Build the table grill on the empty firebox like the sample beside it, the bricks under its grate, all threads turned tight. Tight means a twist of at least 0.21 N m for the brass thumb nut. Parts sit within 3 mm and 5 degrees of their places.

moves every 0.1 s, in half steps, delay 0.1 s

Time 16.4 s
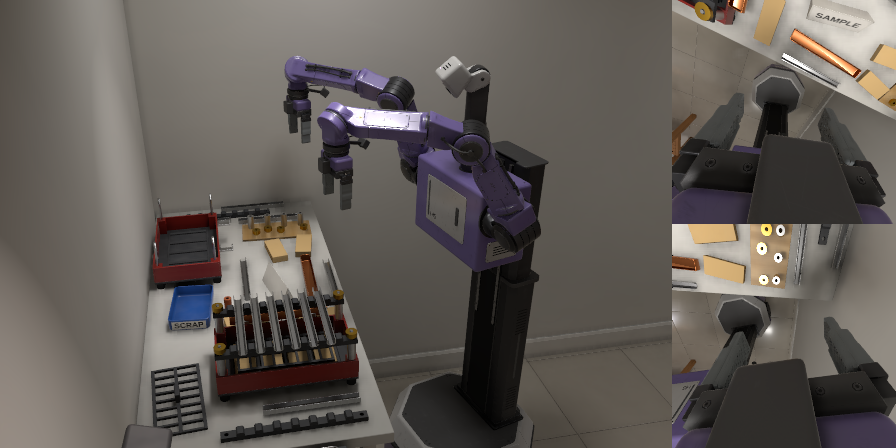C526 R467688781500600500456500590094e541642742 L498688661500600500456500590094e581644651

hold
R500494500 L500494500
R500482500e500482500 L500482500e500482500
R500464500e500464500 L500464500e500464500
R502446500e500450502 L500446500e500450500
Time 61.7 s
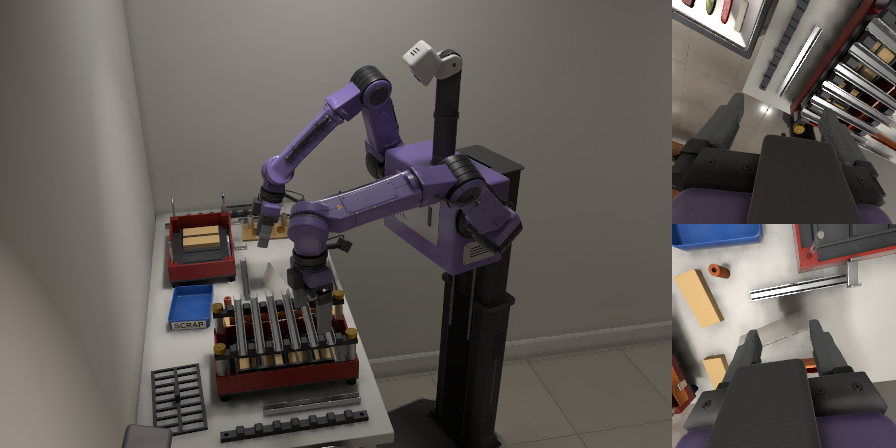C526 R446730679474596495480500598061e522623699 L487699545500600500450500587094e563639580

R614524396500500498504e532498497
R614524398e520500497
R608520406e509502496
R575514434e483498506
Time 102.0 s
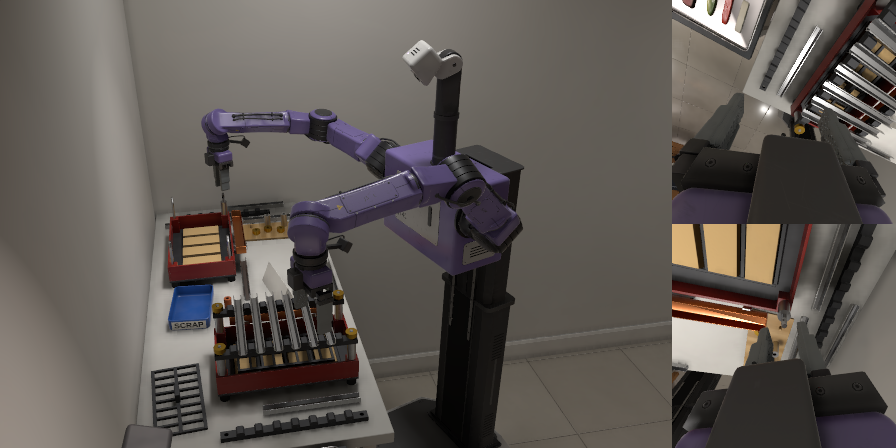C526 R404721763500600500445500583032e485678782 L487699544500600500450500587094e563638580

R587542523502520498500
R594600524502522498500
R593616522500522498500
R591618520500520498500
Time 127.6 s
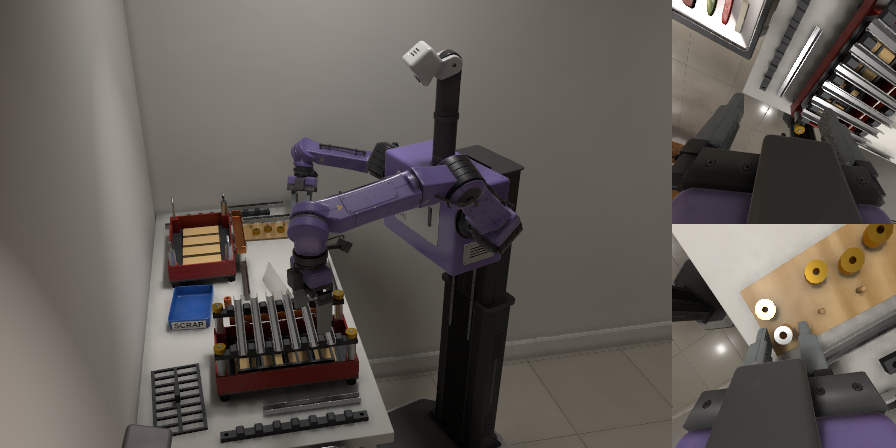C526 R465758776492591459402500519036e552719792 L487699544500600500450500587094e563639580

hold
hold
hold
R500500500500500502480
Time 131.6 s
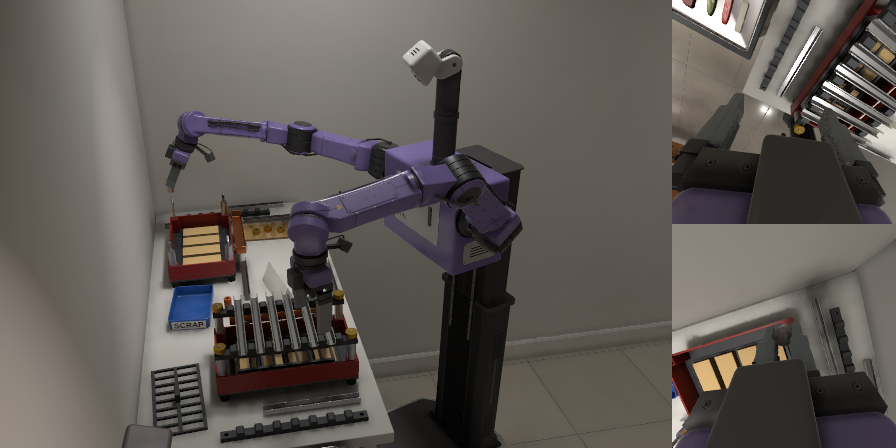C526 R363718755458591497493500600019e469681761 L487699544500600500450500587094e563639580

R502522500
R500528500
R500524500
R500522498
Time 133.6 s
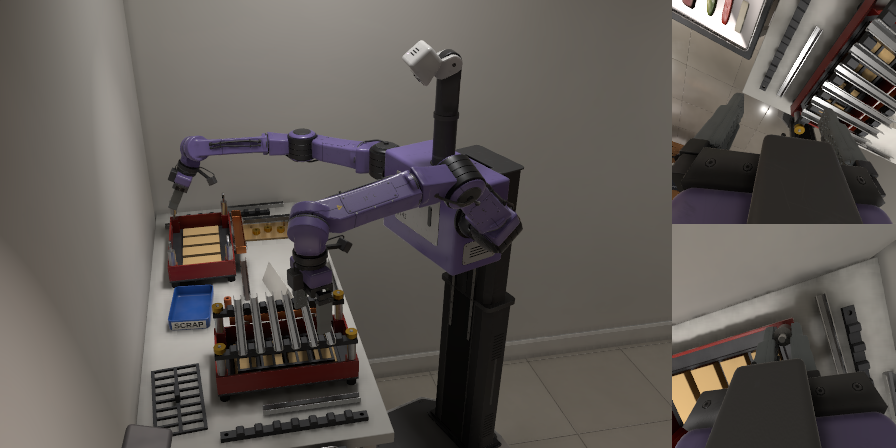C526 R363739755458591497493500600019e470688763 L487699544500600500450500587094e563639580

R502516500
R502506500500500500513
hold
hold
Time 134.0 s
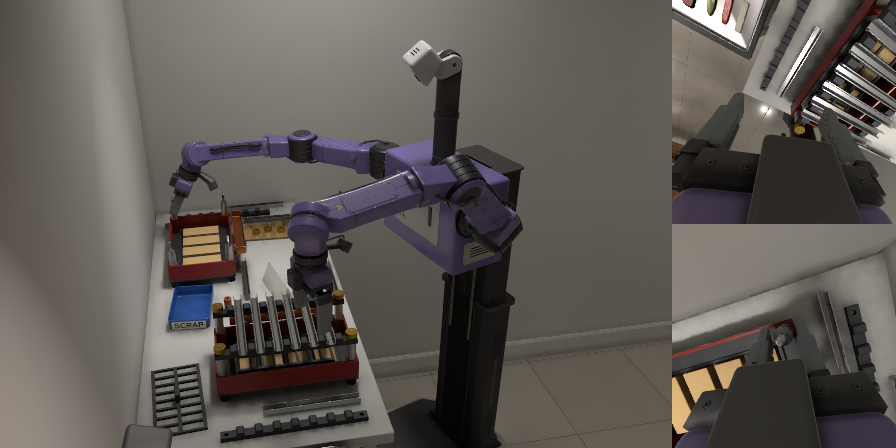C526 R363742755458591497493500600032e470689764 L487699544500600500450500587094e563639580

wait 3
R500472500
R500440500
R500402500
R504378499
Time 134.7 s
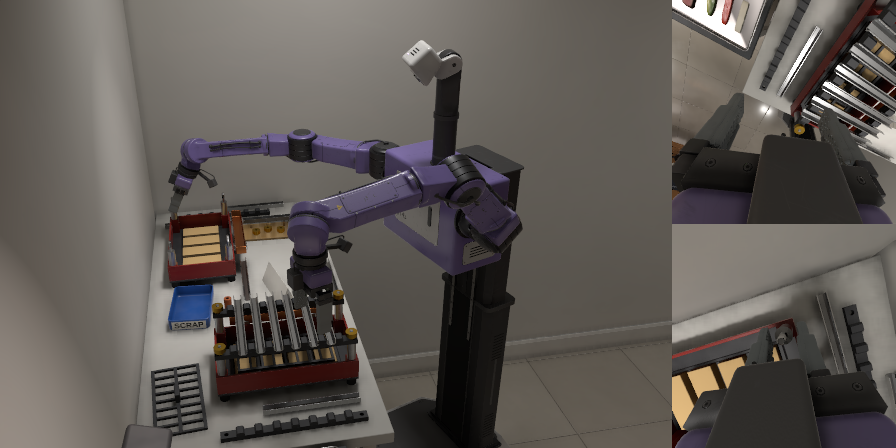C526 R363738755458591497493500600032e470688763 L487699544500600500450500587094e563639580

R514366497502500498500e500460492
R532368495502500491500e503462493
R568398491502500481500
R604432487502500473500
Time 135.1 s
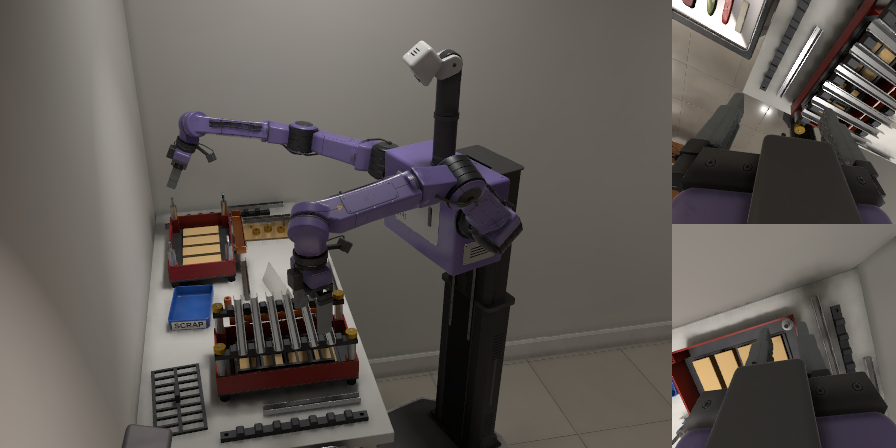C526 R365715754459591497493500600032e470681763 L487699544500600500450500587094e563639580

R632478484502500465500
R644510483503500460500
R646532483503500458500
R640534482503500460500
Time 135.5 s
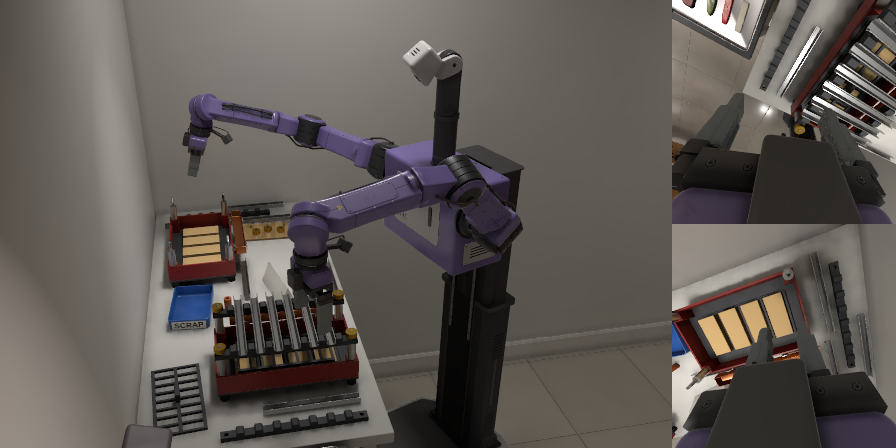C526 R386707752477597498493500600032e477679773 L487699544500600500450500587094e562639580

R615530484503500467500
R586522489502500475500
R550514493500500484500
hold
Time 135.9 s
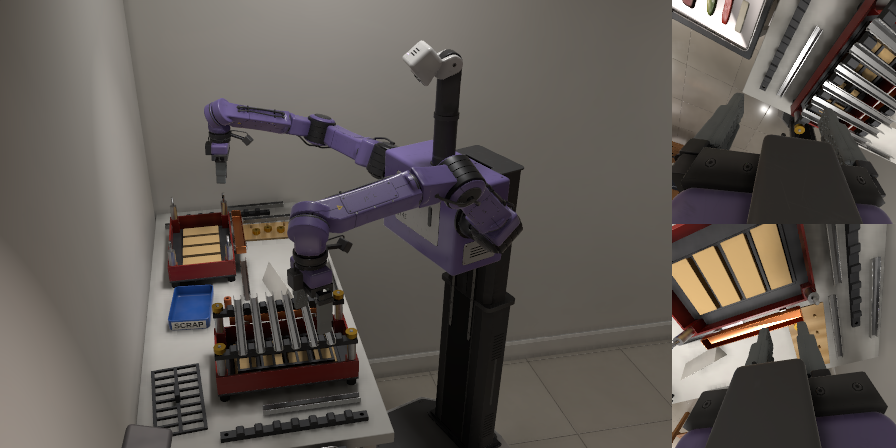C526 R408712749496600500493499600032e483682781 L487699544500600500450500587094e562639580

hold
hold
hold
hold
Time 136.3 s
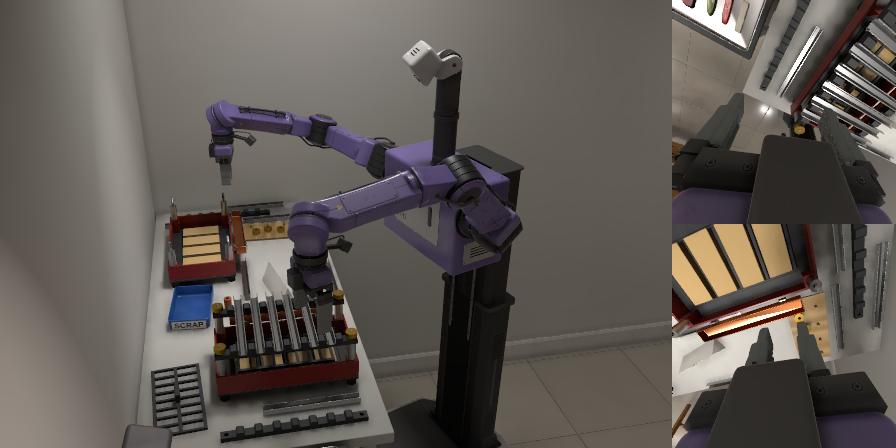C526 R410713748500600500493500600032e484682781 L487699544500600500450500587094e563639580

hold
B500500501
B500500505
B500500512
B500500520
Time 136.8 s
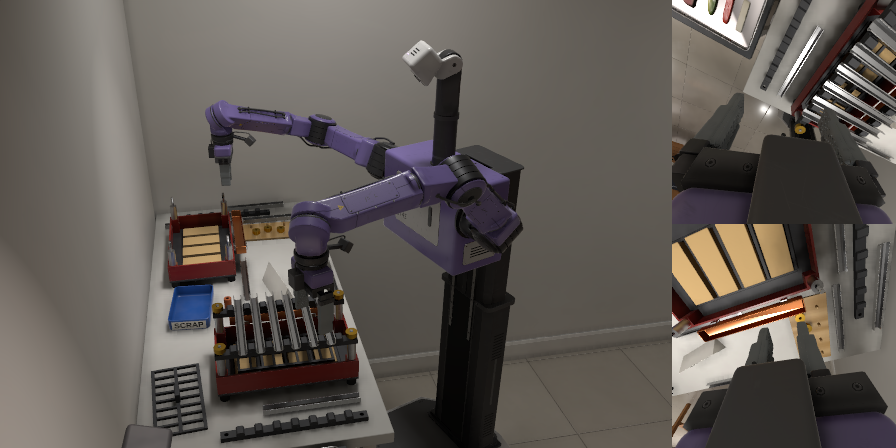C526 R410713747500600500492500600032e484682781 L488699544500600500450500586094e563639580

B500500526
R501498496 L503500497 B500500532
B500500537
B500500543
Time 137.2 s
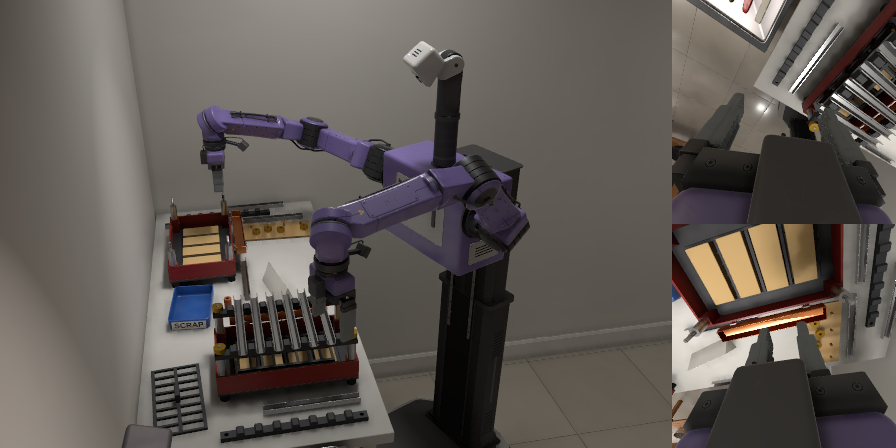C526 R405713733500600500484500599032e477682774 L499699537500600500443500582094e570639579

B500500549
R502500498 B500500555
L502500498 B500500560
B500500564
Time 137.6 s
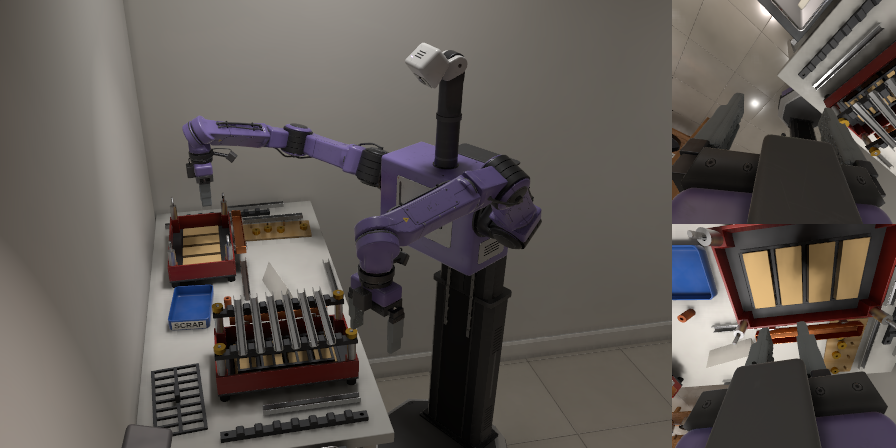C526 R400713707500600500470500595032e466682759 L522699527500600500432500573094e585639579

R500498498 L504500499 B500500568
B500500572
B500500576
R502500500 L502500500 B500500580
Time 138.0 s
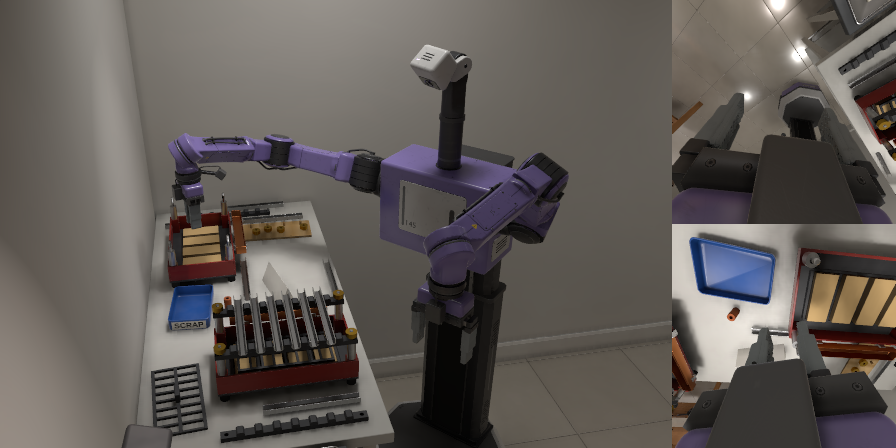C526 R399713671500600500452500587032e453682735 L555699518500600500418500558094e605638582

B500500583
B500500585
R502498500 B500500586
B500500588
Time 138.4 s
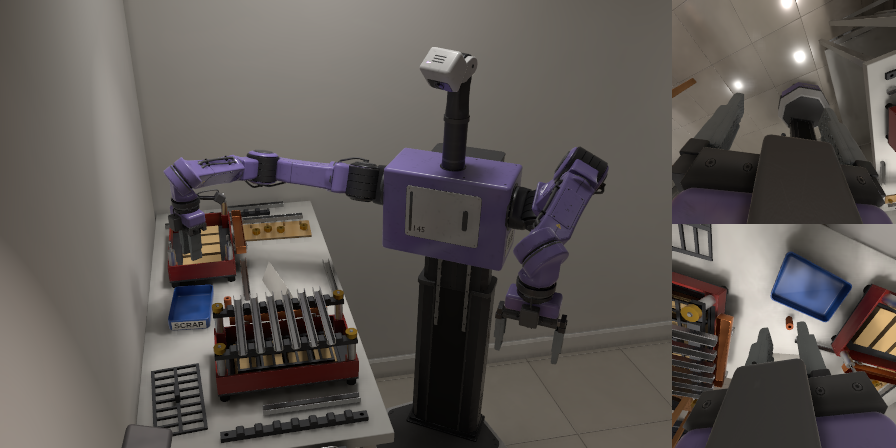C526 R407713628500600500432500573032e445682704 L595699517500600500407500537094e629638591

B500500590
B500500590
B500500590
B500500590
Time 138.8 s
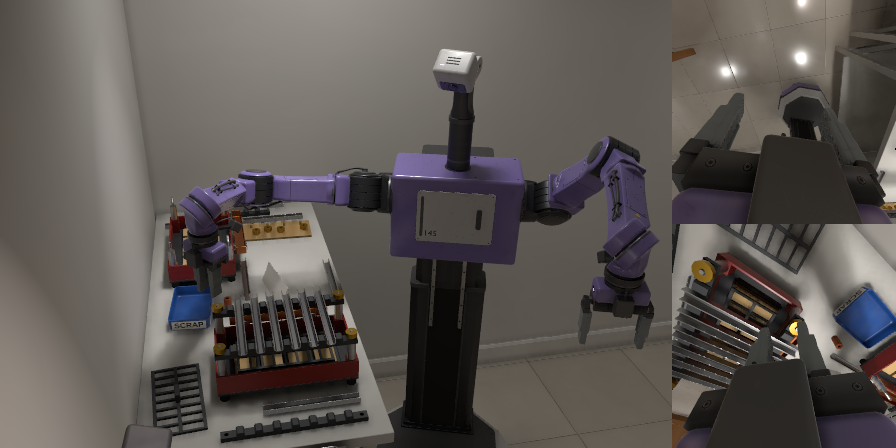C526 R428713586500600500416500554032e444682669 L637699526500600500401500512094e651638606

B500500589
B500500587
B500500585
B500500583
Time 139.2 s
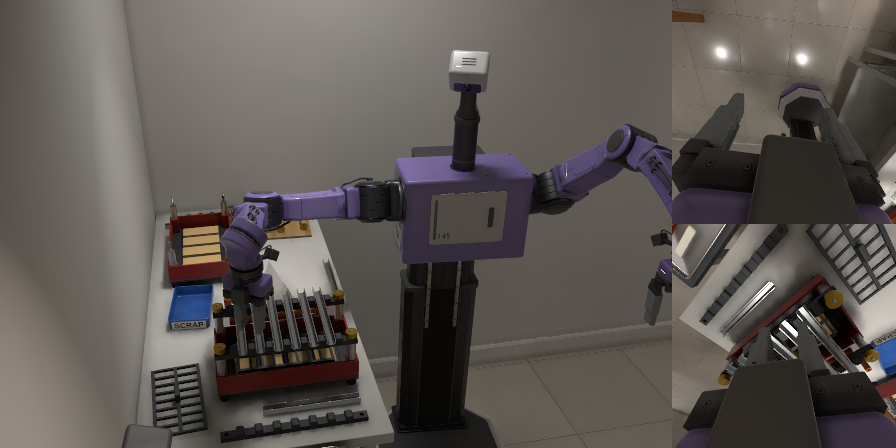C526 R457713550500600500405500531032e452682635 L675699546500600500401500486094e668638627

B500500581
B500500577
B500500574
B500500569
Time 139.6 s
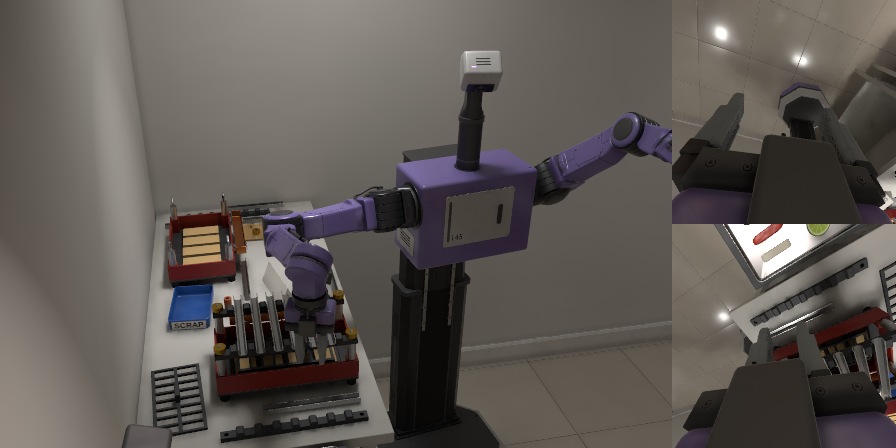C526 R491713526500600500400500508032e467682607 L704699571500600500407500464094e679638649

R498500500 B500500565
B500500560
B500500555
R498500500 B500500550
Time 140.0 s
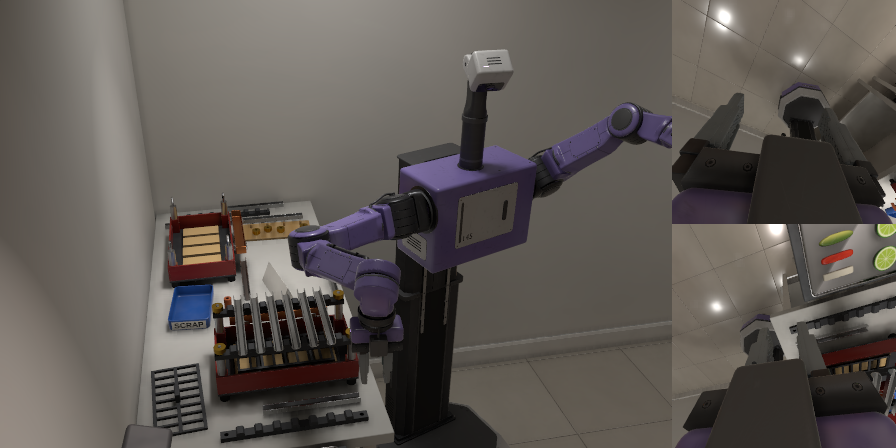C526 R522713512500600500401500490032e484682587 L723699596500600500415500448094e684638668

L498500498 B500500544
R496500501 B500500539
B500500533
B500500526
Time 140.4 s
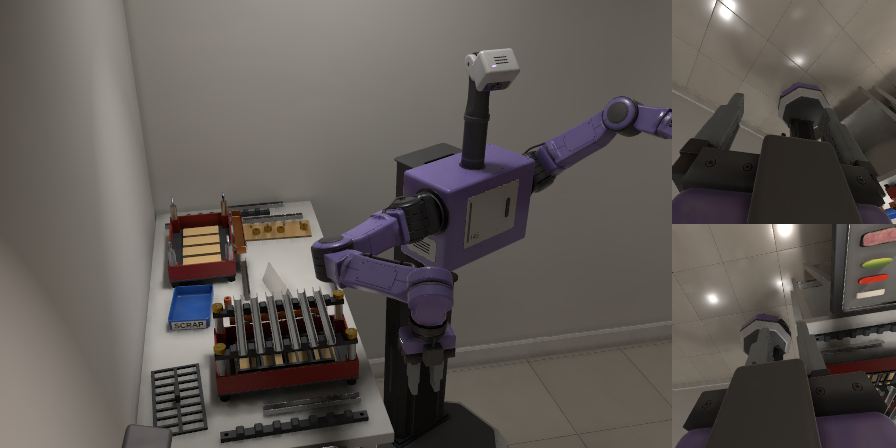C526 R543713506500600500403500477032e498682575 L733699614500600500422500437094e685638682

L500498498 B500500520
R498500500 B500500513
R496500501 B500500507
L498500498 B500500499
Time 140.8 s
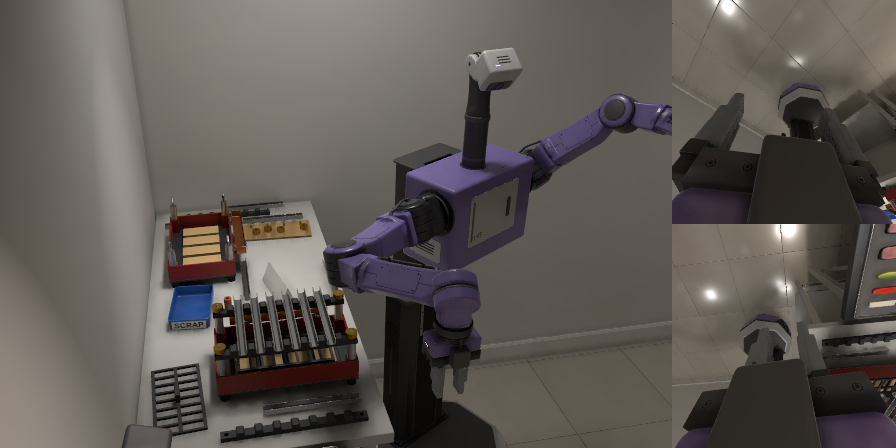C526 R552713505500600500404500472032e505682570 L736699622500600500425500433094e685639689

B501500490
B503500479
B505500469
R498502498 L499500496 B506500459
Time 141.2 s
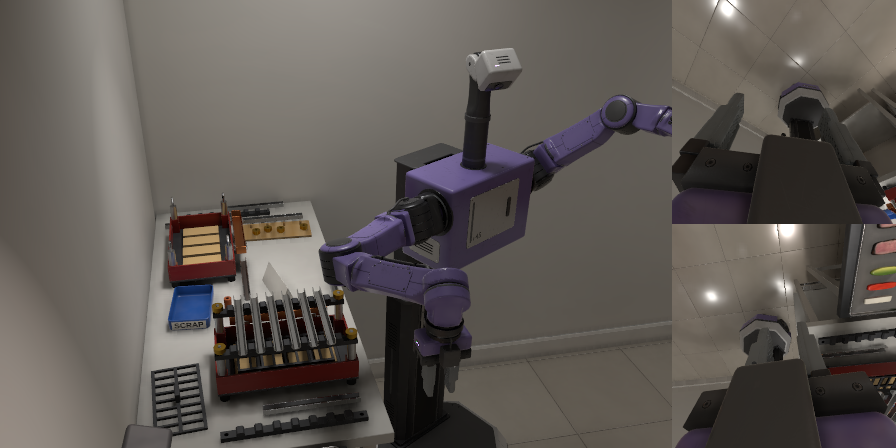C526 R546713506500600500403500476032e502682572 L734699616500600500423500436094e686639686

B508500450
R496500501 L497500497 B509500442
B510500435
B511500429
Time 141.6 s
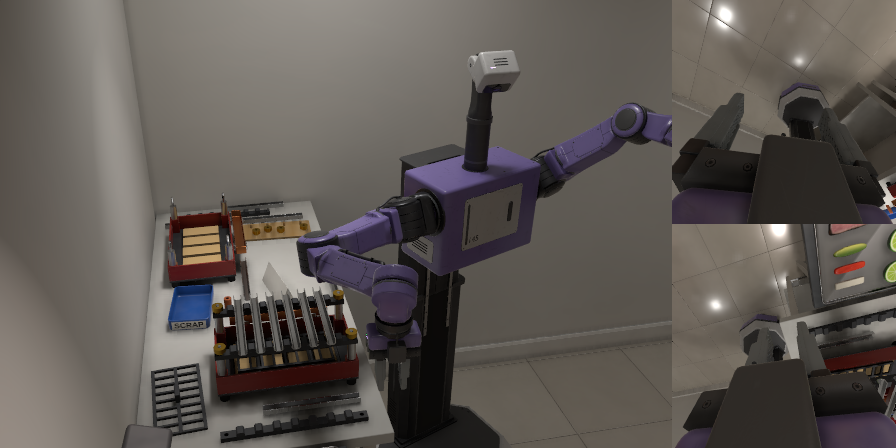C526 R522713510500600500400500490032e489682581 L724699591500600500415500448094e687639669

R498500500 B512500423
R498500500500502500500 B512499419
L498500498 B513499416
B513499415
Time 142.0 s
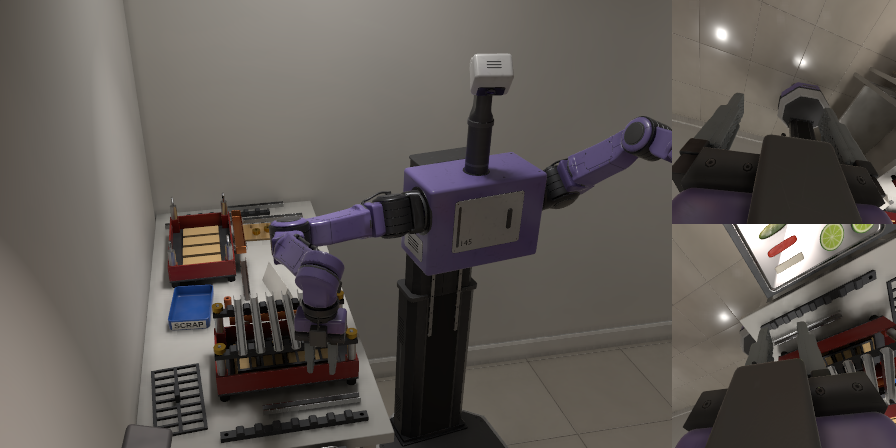C526 R488713523500600500401500513032e472682599 L703699557500600500405500468094e684639642

B513499415
B513499415
B513499418
B512499421
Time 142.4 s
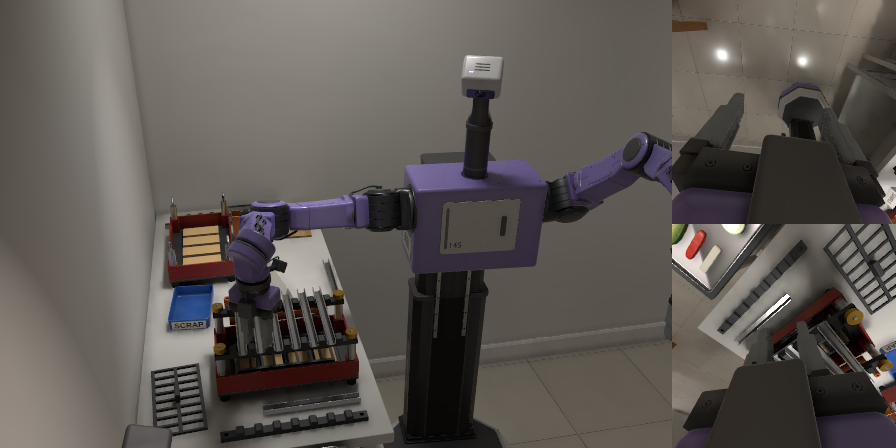C526 R455713546500600500407500537032e458682623 L672699527500600500400500492094e673639614

B511499427
B511500433
L502498502 B510500440
L504500501 B508500448
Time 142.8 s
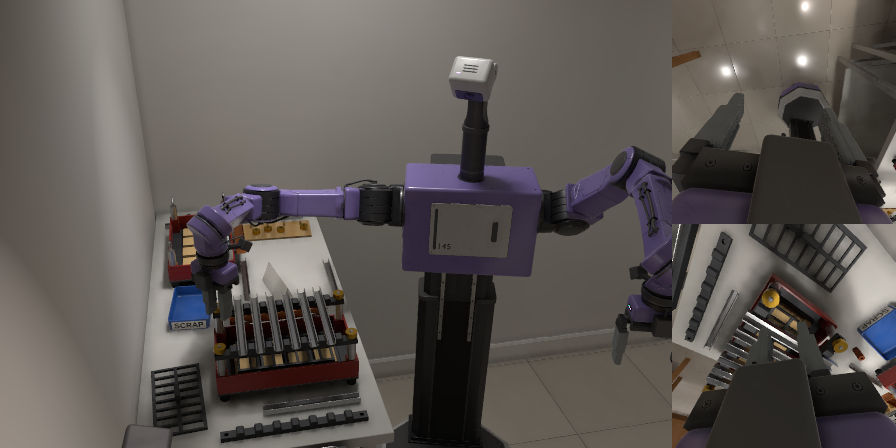C526 R432713570500600500416500555032e450682647 L640699508500600500401500512094e659639592

B506500456
R502498500 B505500467
B504500477
R503498497500498500500 L504500501 B503500487
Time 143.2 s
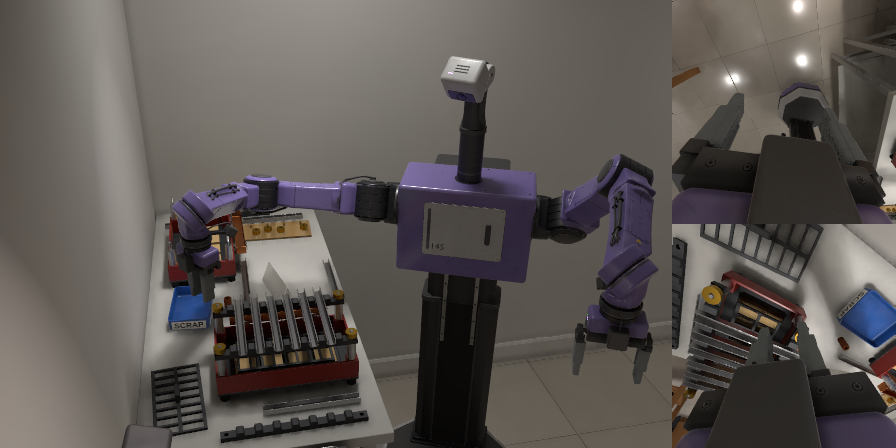C526 R421713587500600500424500564032e448682662 L621699500500600500403500524094e648639580

R503500495 L506500501
hold
hold
hold
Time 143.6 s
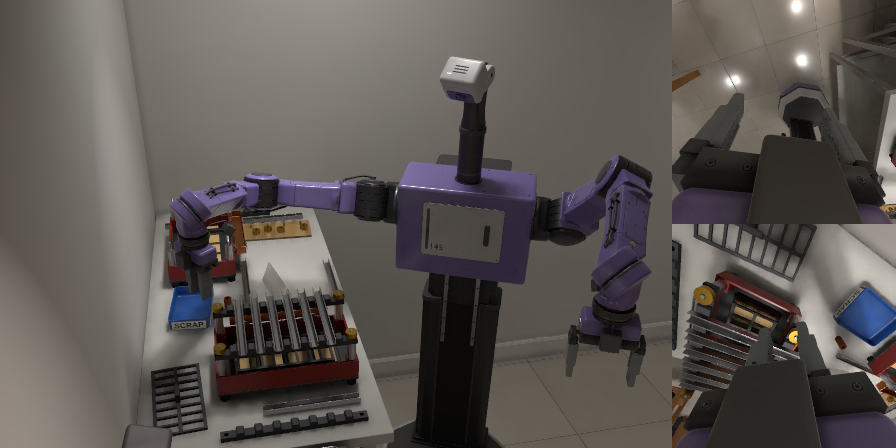C526 R420713588500600500424500565032e448682664 L619699499500600500403500526094e646639578

L500500500
R500500500
hold
hold
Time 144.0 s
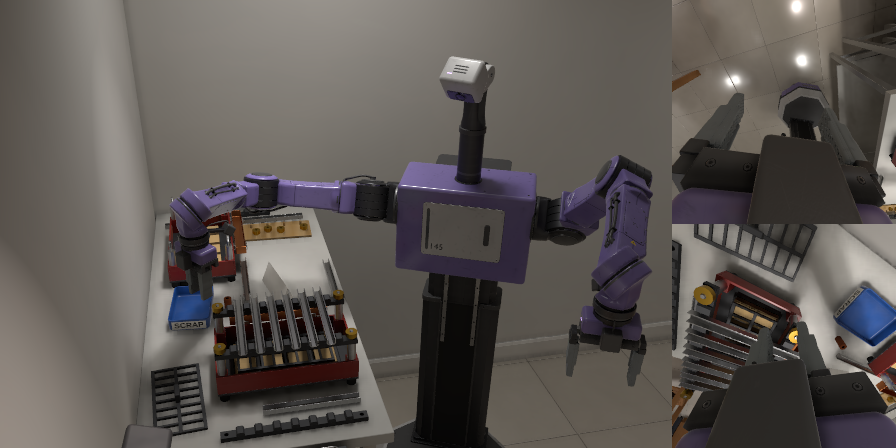C526 R420713588500600500424500565032e448682664 L619699499500600500403500526094e647639578

hold
hold
hold
R493518485500486500500
R487540468500470500497
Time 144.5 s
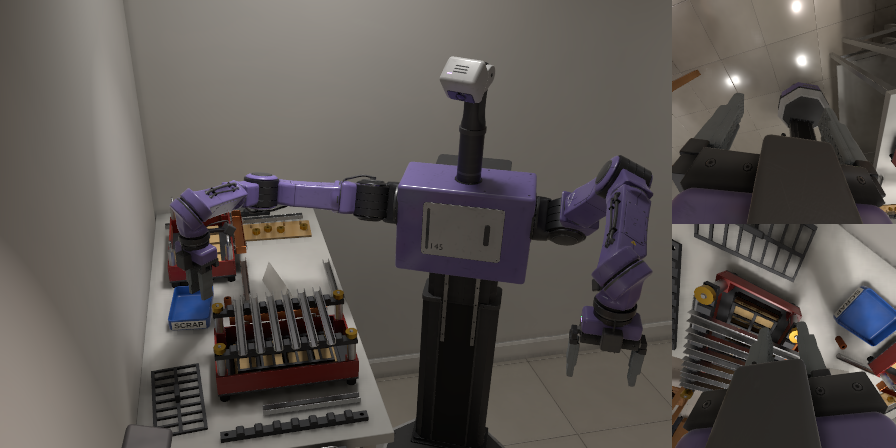C526 R420713588500600500424500565032e448682664 L619699499500600500403500526094e647639578

R475568446500448500500
R467588429500432500500
R463602418498422500500
R462608414498418502500
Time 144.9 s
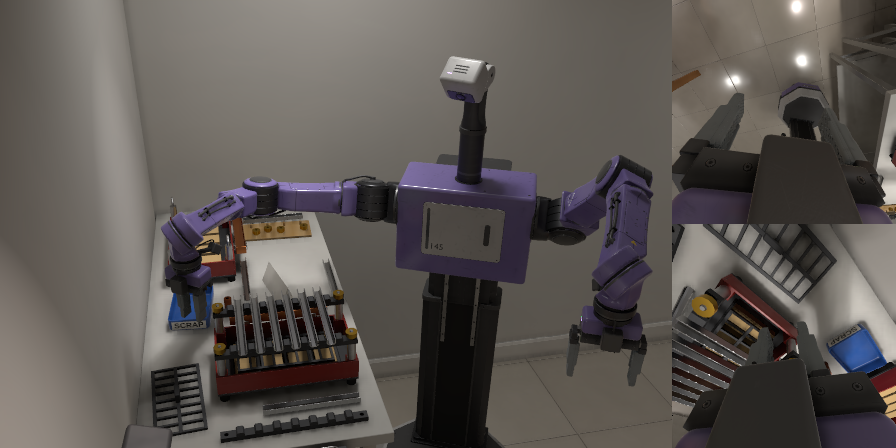C526 R415726578501600501407501536032e448682656 L619699499500600500403500526094e647639578

R462604416498420502500
R464598422498424502497
R471580435498438502500
R479558453497454503500
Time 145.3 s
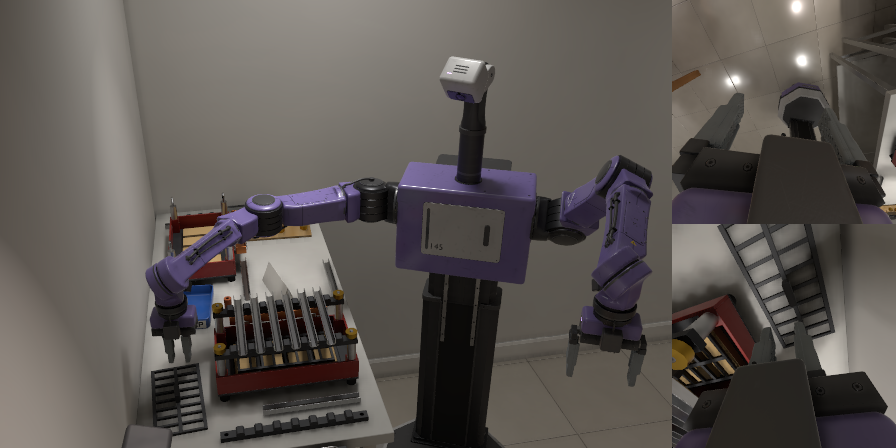C526 R409744563501600501401501488026e453686636 L619699499500600500403500526094e647639578

R488530474
R494512491498490500500
hold
hold
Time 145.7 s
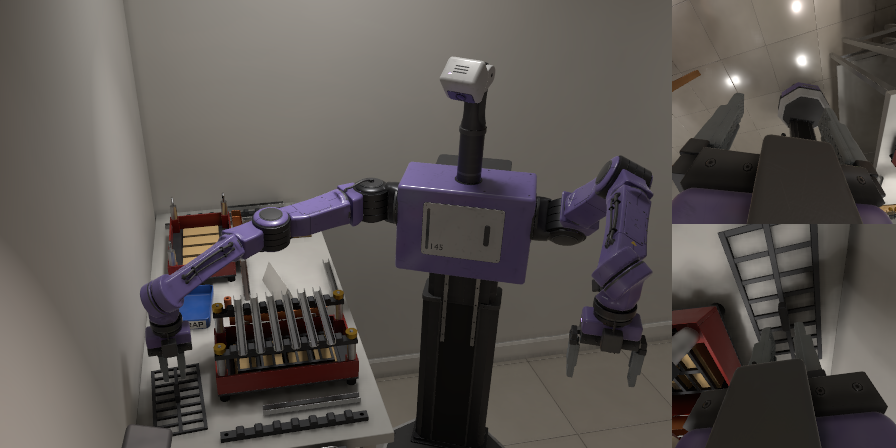C526 R407750559500600500404501473026e458690625 L619699499500600500403500526094e647639578

hold
R500500500500500502500
hold
R500510500
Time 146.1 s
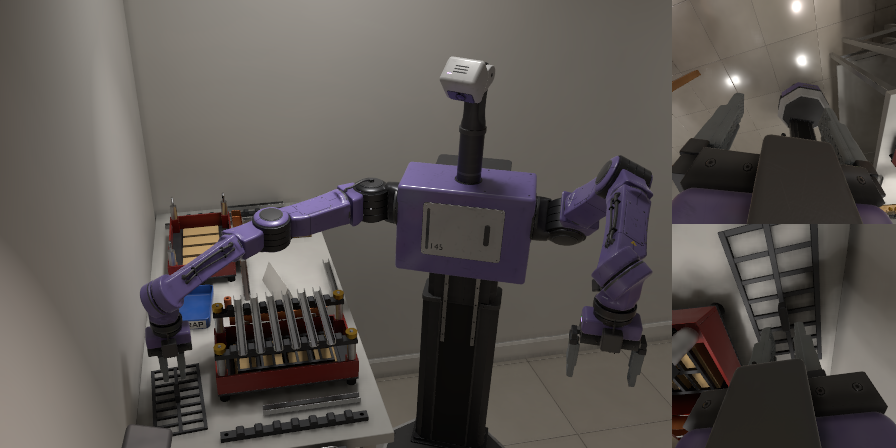C526 R407750559500600500404500473026e459690624 L619699499500600500403500526094e647639578

R500528500
R500548498
R500560498
R500556498
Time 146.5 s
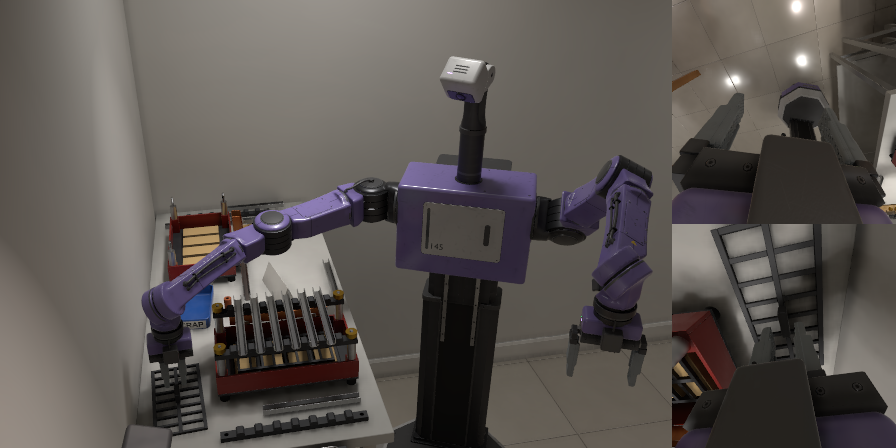C526 R406756559500600500404500473026e459692624 L619699499500600500403500526094e647639578

R500544500
R500528502
hold
hold
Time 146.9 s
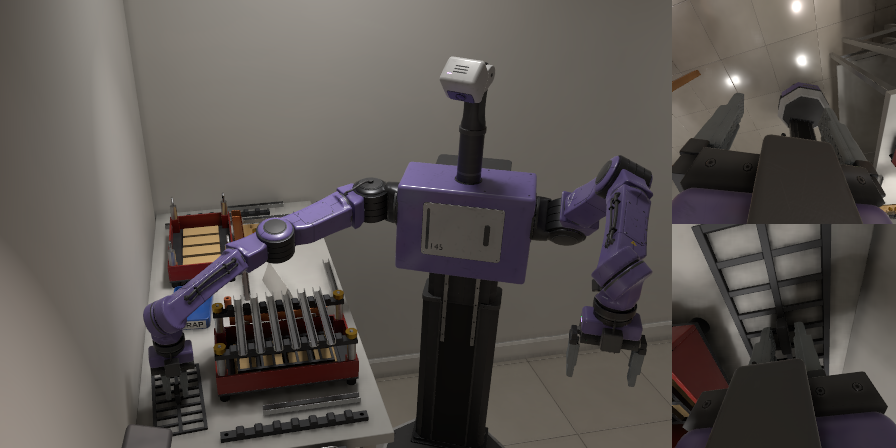C526 R407763559500600500404500473026e461696621 L619699499500600500403500526094e647639578

R498500500
R500500500500500500474
hold
hold
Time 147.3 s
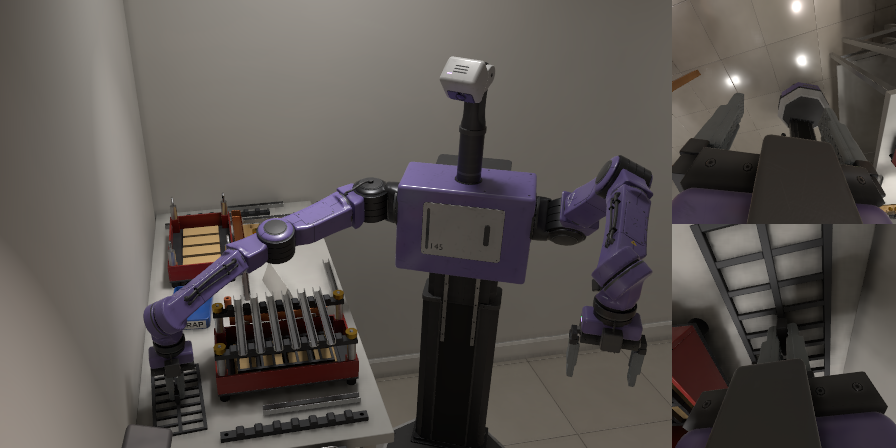C526 R406764559500600500404500473012e461696621 L619699499500600500403500526094e647639578

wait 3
R500472500
R500440500e486478522
R500394500e483460524
R502366502e483452522
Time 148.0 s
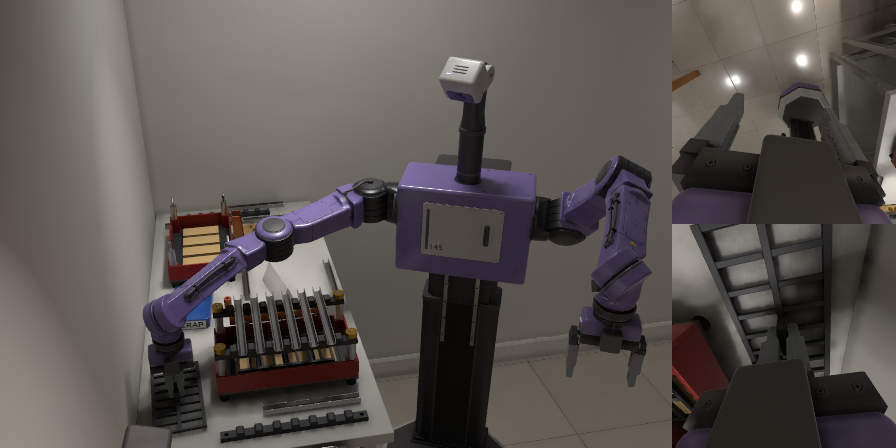C526 R406760559500600501404500473012e460694622 L619699499500600500403500526094e647639578

R502346510
R501350524
R498370554
R491398588
